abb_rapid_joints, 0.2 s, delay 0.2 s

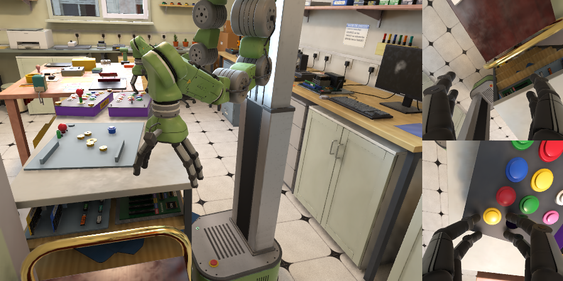R joints 58 10 39 63 120 147 58, 337 -601 68, 0 0 -100, 100 9 0, 43, tips 18 -28 146, 18 31 146, -18 28 146, -18 -28 146. L joints 38 -12 82 45 116 153 -140, 417 462 139, 0 0 -100, 79 -62 0, 126, tips 18 74 147, 18 -74 147, -18 -74 147, -18 74 147. Torso joints 748. Base. Camera 536 1050 494, -33 -85 -41, -94 34 3
T_ROB_R: MoveAbsJ [57.6,10.3,39.2,63.0,120.4,147.2,57.6], vmax, fine, tool0;
T_ROB_R: g_MoveTo 43.3;
T_ROB_R: Set_thumb [18.3,-28.4,146.2];
T_ROB_R: Set_index [18.4,30.9,146.4];
T_ROB_R: Set_middle [-18.4,27.9,146.2];
T_ROB_R: Set_ring [-18.4,-28.2,146.4];
T_ROB_L: MoveAbsJ [38.3,-12.3,82.3,44.6,116.0,152.6,-140.4], vmax, fine, tool0;
T_ROB_L: g_MoveTo 126.1;
T_ROB_L: Set_thumb [18.4,74.0,146.6];
T_ROB_L: Set_index [18.4,-74.1,146.5];
T_ROB_L: Set_middle [-18.4,-74.1,146.5];
T_ROB_L: Set_ring [-18.4,74.1,146.5];
Set_torso [748.1];
Set_base [0.0,0.0,0.0];

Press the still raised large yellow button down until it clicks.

T_ROB_R: MoveAbsJ [57.5,9.8,40.9,62.5,119.0,148.9,56.2], vmax, fine, tool0;
T_ROB_R: g_MoveTo 38.5;
T_ROB_R: Set_thumb [18.3,-23.9,146.2];
T_ROB_R: Set_index [18.4,26.2,146.4];
T_ROB_R: Set_middle [-18.4,23.2,146.2];
T_ROB_R: Set_ring [-18.4,-23.1,146.4];
Set_base [0.0,-0.1,0.0];
